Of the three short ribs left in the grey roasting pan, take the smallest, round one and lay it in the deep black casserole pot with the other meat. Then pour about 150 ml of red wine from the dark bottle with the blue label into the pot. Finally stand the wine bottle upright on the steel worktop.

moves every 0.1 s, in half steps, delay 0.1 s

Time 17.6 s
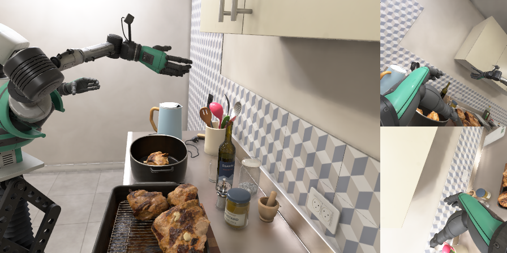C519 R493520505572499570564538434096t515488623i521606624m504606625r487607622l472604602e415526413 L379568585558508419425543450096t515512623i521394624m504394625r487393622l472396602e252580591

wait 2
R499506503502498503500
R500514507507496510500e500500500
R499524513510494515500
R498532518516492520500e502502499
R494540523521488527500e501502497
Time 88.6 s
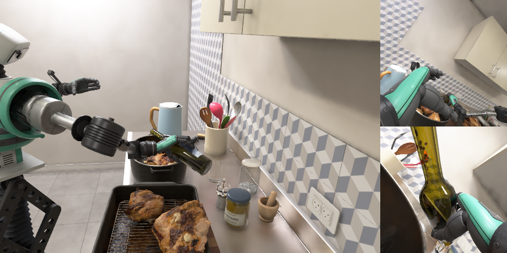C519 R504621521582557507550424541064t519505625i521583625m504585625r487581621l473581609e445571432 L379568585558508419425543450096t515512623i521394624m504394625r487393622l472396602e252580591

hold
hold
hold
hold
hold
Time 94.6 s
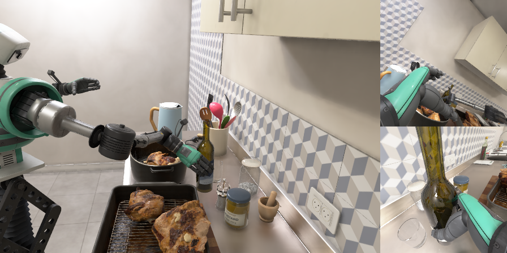C519 R525634521560572535555495417064t519506625i520584625m504585626r486581621l473581609e450582450 L379568585558508419425543450096t515512623i521394624m504394625r487393622l472396602e252580591

R497494499501500502500
R500498500501500504500
R503498501499500506500
R501500502498500504500
R500500500
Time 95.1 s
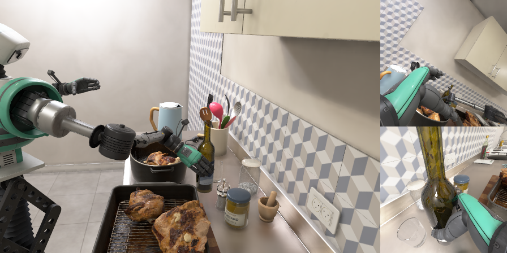C519 R525635521558574535555496416064t519506625i520584625m504585626r486581621l473581609e450582451 L379568585558508419425543450096t515512623i521394624m504394625r487393622l472396602e252580591

R497502499498500501500t501540492i500480497
R497502499
R497506499
R499494498
hold
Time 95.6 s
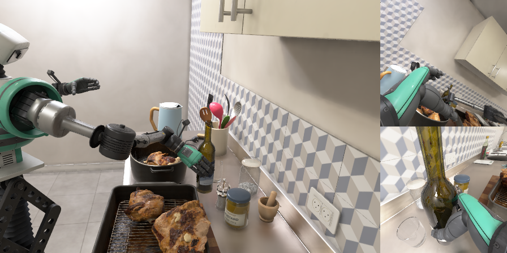C519 R525636521558574534555495417064t520506625i521584625m504585626r487581621l473581609e450582451 L379568585558508419425543450096t515512623i521394624m504394625r487393622l472396602e252580591

hold
hold
hold
hold
Rt500540492i500480498r501495500
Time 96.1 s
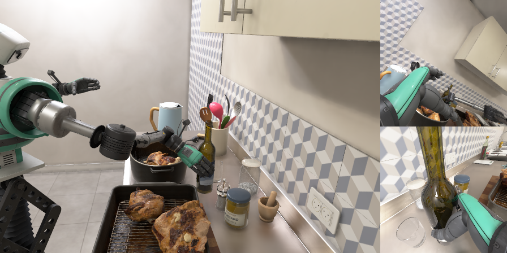C519 R526636521558574534555496417064t519506625i520584625m504585626r486581621l473581609e450582451 L379568585558508419425543450096t515512623i521394624m504394625r487393622l472396602e252580591

hold
hold
hold
hold
hold
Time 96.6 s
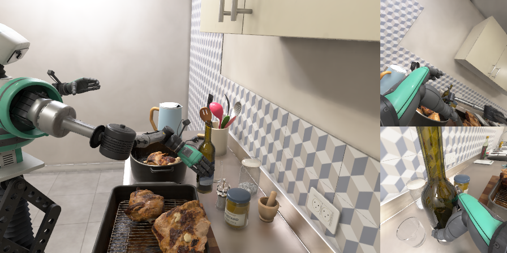C519 R526636521558574534555496417064t519506625i520584625m504586626r487581621l473581609e450582451 L379568585558508419425543450096t515512623i521394624m504394625r487393622l472396602e252580591

hold
hold
hold
hold
hold
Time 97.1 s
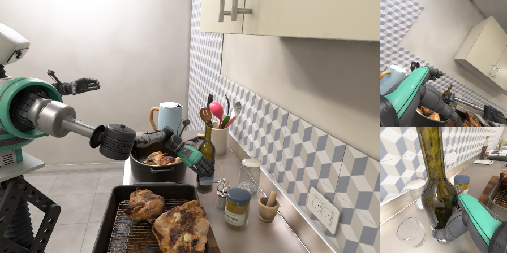C519 R526636521558574534555496417064t519506625i520584625m504586626r487581621l473581609e450582451 L379568585558508419425543450096t515512623i521394624m504394625r487393622l472396602e252580591

hold
hold
hold
hold
hold
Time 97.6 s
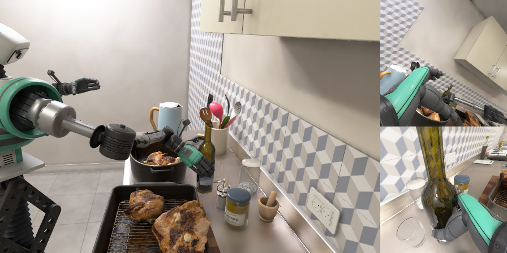C519 R526636521558574534555496417064t519506625i520584625m504586626r487581621l473581609e450582451 L379568585558508419425543450096t515512623i521394624m504394625r487393622l472396602e252580591

hold
hold
hold
hold
hold
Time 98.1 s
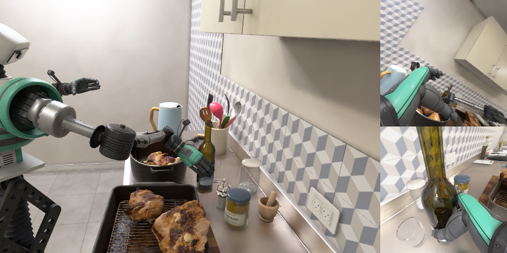C519 R526636521558574534555496417064t519506625i520584625m504586626r487581621l473581609e450582451 L379568585558508419425543450096t515512623i521394624m504394625r487393622l472396602e252580591

hold
hold
hold
hold
hold
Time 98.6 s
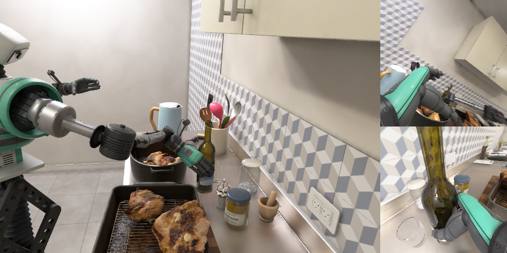C519 R526636521558574534555496417064t519506625i520584625m504586626r487581621l473581609e450582451 L379568585558508419425543450096t515512623i521394624m504394625r487393622l472396602e252580591

hold
hold
hold
hold
hold
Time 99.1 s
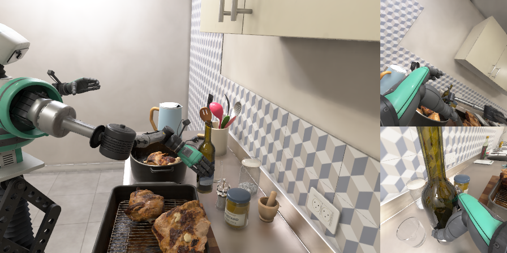C519 R526636521558574534555496417064t519506625i520584625m504586626r487581621l473581609e450582451 L379568585558508419425543450096t515512623i521394624m504394625r487393622l472396602e252580591

hold
hold
hold
hold
hold
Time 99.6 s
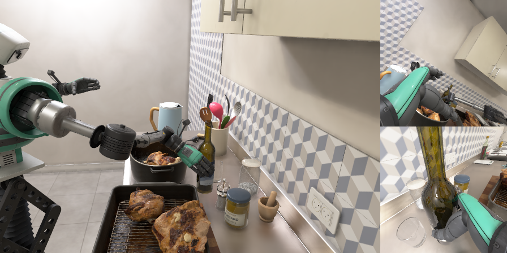C519 R526636521558574534555496417064t519506625i520584625m504586626r487581621l473581609e450582451 L379568585558508419425543450096t515512623i521394624m504394625r487393622l472396602e252580591

hold
hold
hold
hold
hold
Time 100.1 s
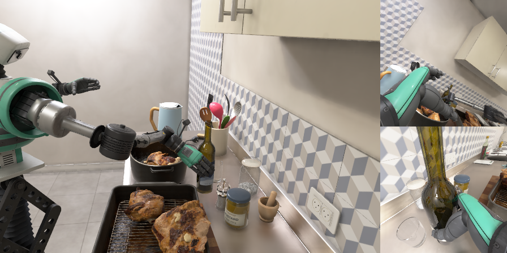C519 R526636521558574534555496417064t519506625i520584625m504586626r487581621l473581609e450582451 L379568585558508419425543450096t515512623i521394624m504394625r487393622l472396602e252580591

hold
hold
R496498498
R497502499t500530496i500485499m501491499r501496500
Rt500510500i500495500m500497500r500499500
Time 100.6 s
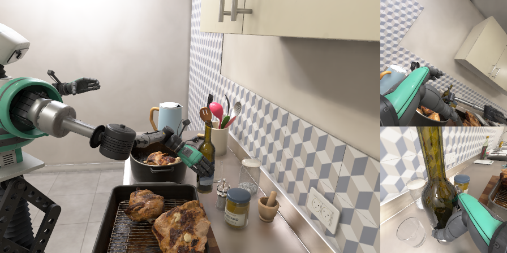C519 R525636521558574534555496417064t519506625i520584625m504586626r487581621l473581609e450582451 L379568585558508419425543450096t515512623i521394624m504394625r487393622l472396602e252580591

R499502498t500499500i500501500m500501500r500501500l500501500
Rt500499500i500501500r500501500l500502500
Rt500499500i500502500m500502500r500502500l500503500
Rt500499500i500503500m500503500r500503500l500503500
Rt499495500i500506500m500506500r500508500l500506500
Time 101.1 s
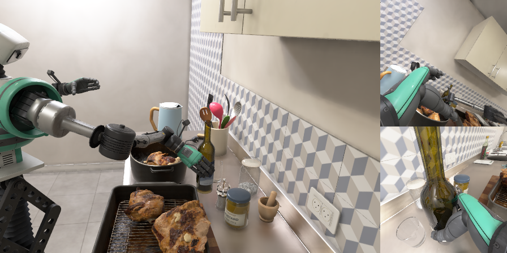C519 R525636521558574534555496416070t519502624i521587625m504587626r487583622l473584609e450583451 L379568585558508419425543450096t515512623i521394624m504394625r487393622l472396602e252580591

Rt497491500i500510500m500510500r500513500l500511498
Rt497489499i500511500m500514499r501513500l500513496
Rm500510499r501510500l500510496
Rt499497500i500504500m500504500r501507500l500507497
Rt499500500i500503500r500504500
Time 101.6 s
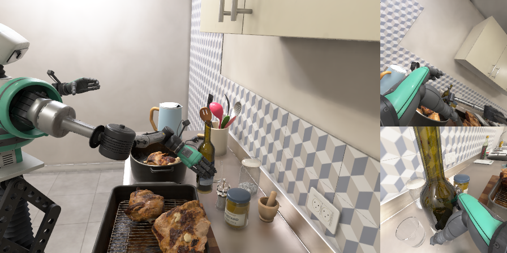C519 R525636521558574534555496416096t516491624i521600625m504603625r487600622l472599605e450583451 L379568585558508419425543450096t515512623i521394624m504394625r487393622l472396602e252580591

R497498499t499500500i500503499m500501500r500503500l500502499
R489490495t500495498i500507497m500507498r500507498l499506496
R479480488t500490496i500511495m500510497r500510496l500506496
R469468480m500508497r500508497
R461460476t500496497
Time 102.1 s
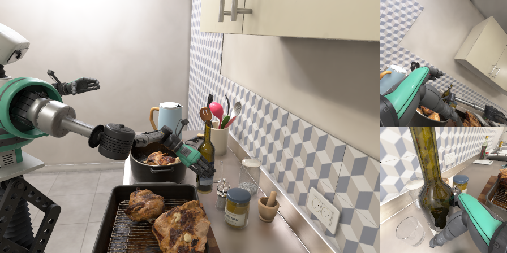C519 R522633519558574534555496416096t515484621i521607624m504610623r488611619l473604602e450580447 L379568585558508419425543450096t515512623i521394624m504394625r487393622l472396602e252580591

R460456477
R460452477
R457446476t499500500
R456438475
R456430475t501500500
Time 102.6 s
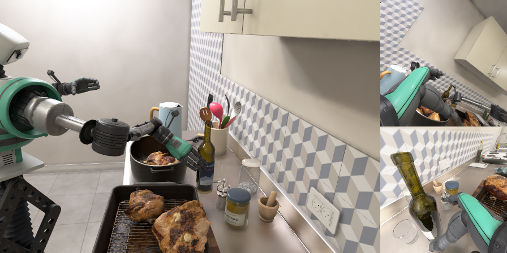C519 R511621513558574534555496417096t515482620i521610622m504613622r487613618l473604602e447571437 L379568585558508419425543450096t515512623i521394624m504394625r487393622l472396602e252580591

R459428475t501500500
R464434479
R471446483
R479460488
R487472492
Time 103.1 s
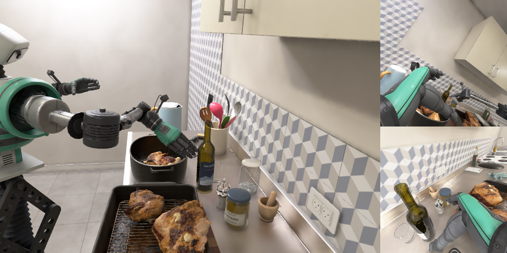C519 R502605507558574534555496417096t515482620i521610622m504613622r487613618l473605602e444563430 L379568584558508419425543450096t515512623i521394624m504394625r487393622l472396602e252580591

R494484495
hold
hold
hold
hold
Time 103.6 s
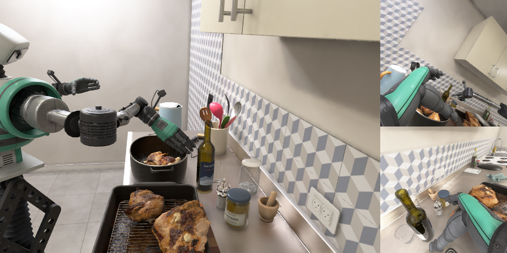C519 R501602506558574534555496416096t515482620i521610622m504613622r487613618l473605602e444562429 L379568585558508419425543450096t515512623i521394624m504394625r487393622l472396602e252580591

hold
R501502502
hold
hold
hold
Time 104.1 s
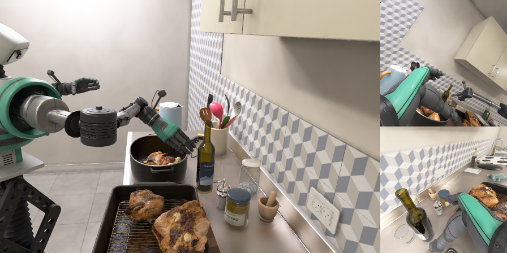C519 R501603506558574534555496416096t515482620i521610622m504613622r487613618l473605602e444563429 L379568585558508419425543450096t515512623i521394624m504394625r487393622l472396602e252580591

R500500500
hold
hold
hold
hold
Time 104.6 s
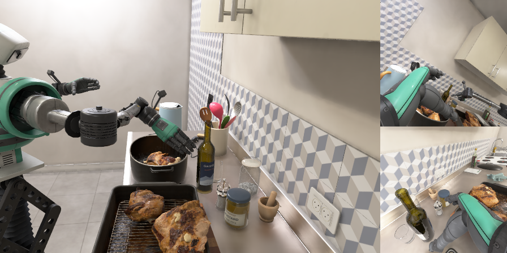C519 R501603506558574534555496416096t515482620i521610622m504613622r487613618l473605601e444563429 L379568585558508419425543450096t515512623i521394624m504394625r487393622l472396602e252580591

hold
hold
hold
hold
hold
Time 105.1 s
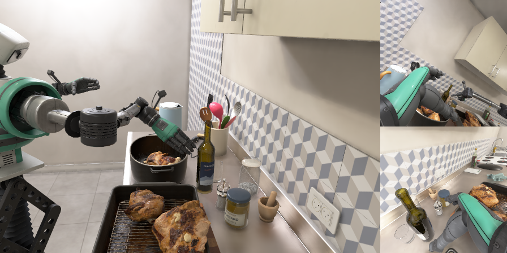C519 R501603506558574534555496416096t515482620i521610622m504613622r487613618l473606601e444563429 L379568585558508419425543450096t515512623i521394624m504394625r487393622l472396602e252580591

Rl500503498
hold
Rl499504498
Rl499503498
hold
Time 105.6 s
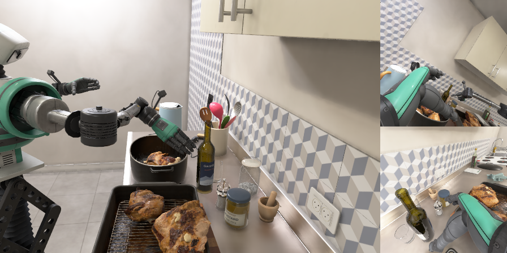C519 R501603506558574534555496416096t515482620i521610622m504613622r487613618l472609599e444563429 L379568585558508419425543450096t515512623i521394624m504394625r487393622l472396602e252580591

hold
hold
hold
hold
hold
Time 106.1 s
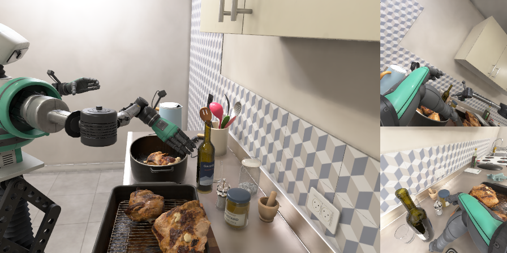C519 R501603506558574534555496416096t515482620i521610622m504613622r487613618l472610598e444563429 L379568585558508419425543450096t515512623i521394624m504394625r487393622l472396602e252580591

hold
hold
hold
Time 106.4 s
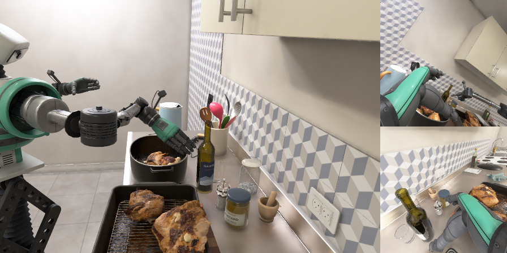C519 R501603506558574534555496416096t515482620i521610622m504613622r487613618l472610598e444563429 L379568585558508419425543450096t515512623i521394624m504394625r487393622l472396602e252580591

hold
hold
hold
hold
hold
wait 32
done
